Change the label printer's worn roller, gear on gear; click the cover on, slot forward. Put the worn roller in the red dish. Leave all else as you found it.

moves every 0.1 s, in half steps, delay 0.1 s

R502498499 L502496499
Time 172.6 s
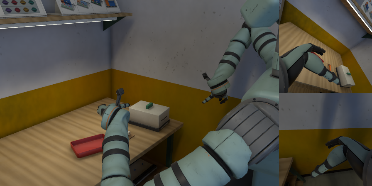C520 R591611530469577556592508539080t513490603i518589604m503590605e622525523 L481591465540517590591477464081t513510603i518411604m503411605e498605349

B504503500
B515511500
B527520500
L484506496 B534525500
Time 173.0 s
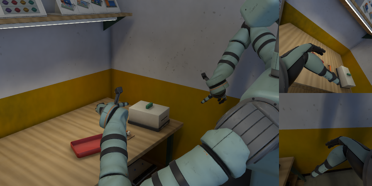C520 R588611530468577556592509539080t513490603i518589604m503590605e619525523 L478589465540518590591478464081t513510603i518411604m503411605e494605349

B533524500
B526519500
B514510500
hold
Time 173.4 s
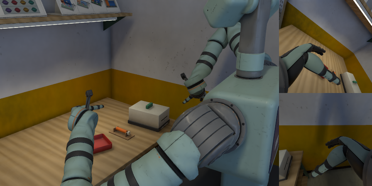C520 R566611529470577556592507539080t513490603i518589604m503590605e602525523 L456592464540517590590476464081t513510603i518411604m503411605e478605348

hold
hold
R493498500
hold
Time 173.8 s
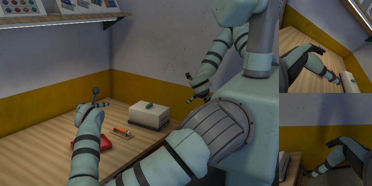C520 R572611529468577556592509539080t513490603i518589604m503590605e601525523 L462590464540517590591478464081t513510603i518411604m503411605e477605348

hold
hold
hold
hold
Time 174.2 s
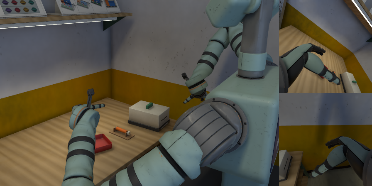C520 R568611529469577556592508539080t513490603i518589604m503590605e601525523 L459591464540517590590477464081t513510603i518411604m503411605e476605348

hold
hold
R498496504498504504500
R503494510495510508500e520490498
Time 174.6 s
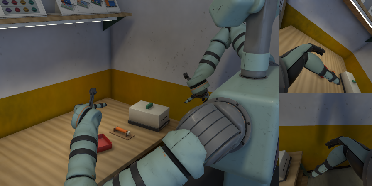C520 R569611529469577556592509539080t513490603i518589604m503590605e601525523 L460591464540517590591477464081t513510603i518411604m503411605e477605348

R508494514491516512500e526484494
R509492515486520520500e540484493
R507494516481526527500e551486493
R500494516478532537500e560490492
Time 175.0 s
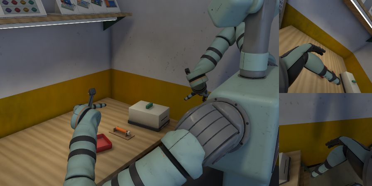C520 R570610533467578553594523525080t513490603i518589604m503590605e608522522 L460591464540517590591477464081t513510603i518411604m503411605e477605348

R488496512471536545500e568498492
R474496506464540556500e575506493
R455490503459542568500e578518493
R434480499454544579500e576534499
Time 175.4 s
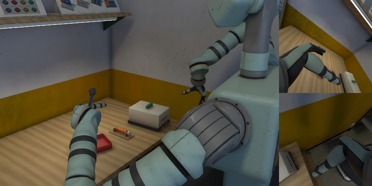C520 R565610535452574546580559488080t513490603i518589604m503590605e623522520 L460591464540517590591477464081t513510603i518411604m503411605e477605348

R414466496448546589500e569550503
R395446500443548597500e559564509
R382426505439546601500e543580518
R378406514436546603500e526588524
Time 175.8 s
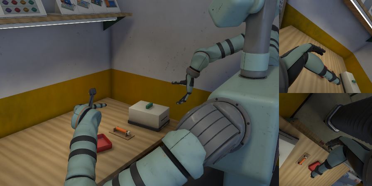C520 R544600535424549543515578439080t513490603i518589604m503590605e638531521 L460591464540517590591477464081t513510603i518411604m503411605e477605348

R382392524432544601500e500590531
R388388531432542596500e478584534
R398394535431542588500
R408404534429538577500
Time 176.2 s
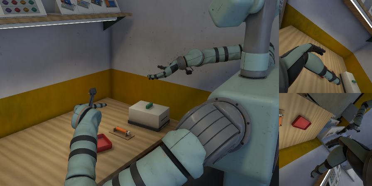C520 R518576542418515556448522417080t513490603i518589604m503590605e638549527 L460591464540517590591477464081t513510603i518411604m503411605e477605348

R412420529431534564500
R417438521437530551500
R423452511443526541500
R429466502450524530500e410520516
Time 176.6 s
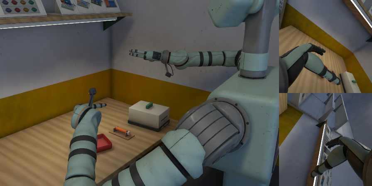C520 R499560549429513569434456440080t513490603i518589604m503590605e622560534 L460591464540517590591477465081t513510603i518411604m503411605e477605348

R437476491458520520500e416498511
R444482484466516513500e424492506
R455486483473514509500e431490501
R464490482480512505500e446488499
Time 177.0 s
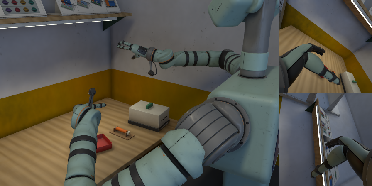C520 R485557548436526572435432467080t513490603i518589604m503590605e604562537 L460591464540517590591477464081t513510603i518411604m503411605e477605348

R475492485488510503500e457488498
R484492489491506501500e468490498
R493494492
hold
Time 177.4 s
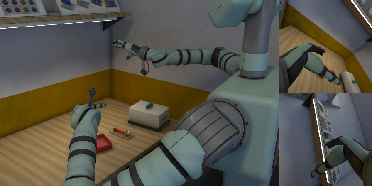C520 R480556546440532573434428478080t513490603i518589604m503590605e595559537 L460591464540517590591477464081t513510603i518411604m503411605e477605348

hold
R503498498
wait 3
R502494496
hold
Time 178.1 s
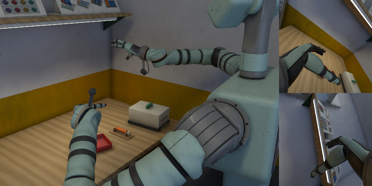C520 R480556546440532573434428478080t513490603i518589604m503590605e594559537 L460591464540517590591477464081t513510603i518411604m503411605e476606348

hold
hold
R498476485504508507500t500505501i500495501m500495500 L500504500497498507500t500495501i500505501m500505500
R495454473509518511500t500510501i500490501m500489500 L498512501493496516500t500490501i500510501m500511500
R494436459511526514500t500511501i500488501m500488500 L496518500489494525500t500489501i500512501m500512500
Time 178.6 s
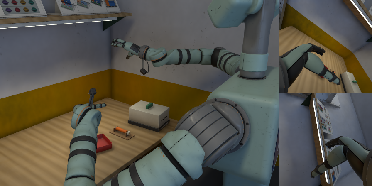C520 R480554545441530575435427478080t513491604i518588605m503589605e593559536 L459591464539519590591478465081t513509604i518412605m503412605e477606349

R497422448510530517500t500512500i500488500m500488500e431502485 L495522499487494529500t500488500i500512500m500512500
R508416439507536516500t500512500i500489500m500488500 L495526499484492533500t500489500i500511500m500512500
R522418436504540514500t500512500i500489500m500488500 L493526500485488537500t500489500i500511500m500512500
R535426433496542509500t500512500i500489500m500488500 L490524499483488538500t500498500i500500499m500502500
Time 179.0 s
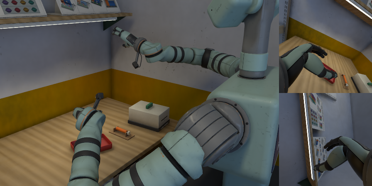C520 R480538535457519588440421487054t513505605i518572606m503573605e579560533 L458597465529535589596495471055t513495605i518428606m503427605e478608350

R542438433488542503500t500506500i500497500m500499500 L487518498481486539500t500488499i500506499m500503499
R537466441470532492500t501518497i500489498m500495499 L485510498481484539500t500499500i500503500m500503500
R525498452452518482500t500501500i500497500m500497500 L485502498482484536500t500496500i500505500m500505500
R507528465444500480500t500505499i500494499m500496499e424548427 L485494498482484536500t500498500i500501500m500501500
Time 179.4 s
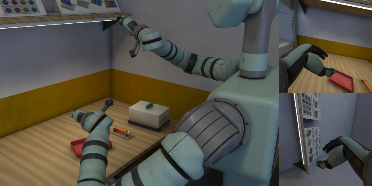C520 R488527522482530594440421513033t513518604i518562605m503565605e558565523 L454602464506552585596521480039t513485604i518435605m504433605e480611353

R489548474441486484500t501516495i499488497m500492498e445548435 L485488498482484536500t501481496i500511498m500505499
R479560480439480487500t500498500i500502500m500499500e459550438 L482478497479484536500t500499500i500501500m500502500
R472568480438476490500e469548444 L480468498477486535500t501492498i500506499m500505499
R470570476439474492500e479542452 L480456498472490531500t500508501i500496501m500500501
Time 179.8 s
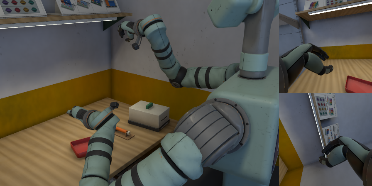C520 R487538515482569570428443539013t513529602i517553604m504558604e545576507 L448601463481563576589544486024t513476603i518442604m504438605e480611357

R472570472440472494500e494534474 L481452500467494527500
R473570470441472495500e509526495 L483452499463500520500m500498501
R474574469440474494500e517524509 L484458496460506515500m500499500
R475576466440472494500e525524518 L484476489458508508500
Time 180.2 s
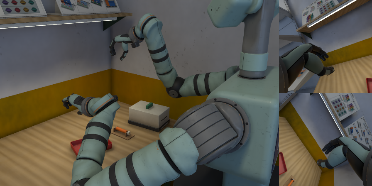C520 R479555507477594527416467543029t513519604i518561605m504560605e543584501 L443592462464573558579557477032t513483604i518438605m504438605e473603363

R476578468443472494500e522534510 L483492480460508503500
R475574470447474492500e517536497 L482500478465506500500
R475568473451476492500e518526503 L483506480468504498500
R481554479460480496500e515518502 L488506484476504498500
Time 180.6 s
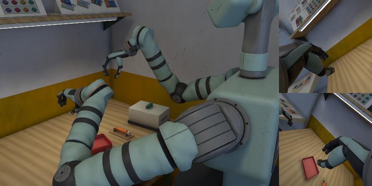C520 R473573499483597481407490534029t513519604i518561605m504560605e547591502 L439590458464586536575550457034t513484604i518438605m504437605e467592363

R488540488470484497500 L494504490483502499500
R496520493483492499500 L499500494490500499500
L502496496
hold
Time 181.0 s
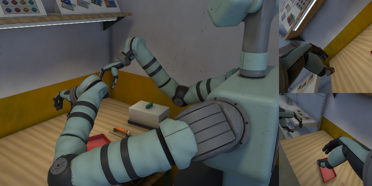C520 R470582495490590457403501524029t513519604i518561605m504560605e549594502 L436592455465591524575542449034t513484604i518438605m504437605e466589363

hold
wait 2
R503498501 L503496501
R504498502
L504496500
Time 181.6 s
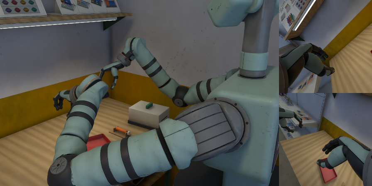C520 R470582495489590457403500525029t513519604i518561605m504560605e549594502 L436592455465591524575542449034t513484604i518438605m504437605e466588363

hold
hold
hold
R502500499e501500506 L502500499
R502510499e509504523 L503510501e502528508
